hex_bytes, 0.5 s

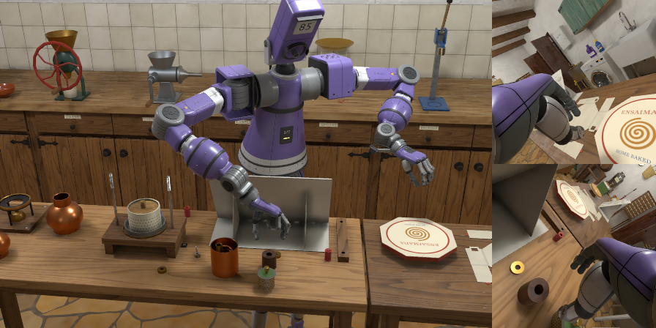R 58 1006 1553, 3 97 -24, 100 -2 4, 66, tips 15 6 124, 23 87 125, 6 87 125, -10 40 66. L 597 948 1787, 31 88 -38, -53 48 69, 17, tips 15 -31 124, 21 -63 125, 4 -63 125, -13 -64 122. Base. Camera 1959, -1 43 90, 100 2 0

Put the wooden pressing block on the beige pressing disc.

90A7D89637F57D67264FE800800800800800800800800800800800800800800800800800800D1C800800800800800800800800800800800800800800800
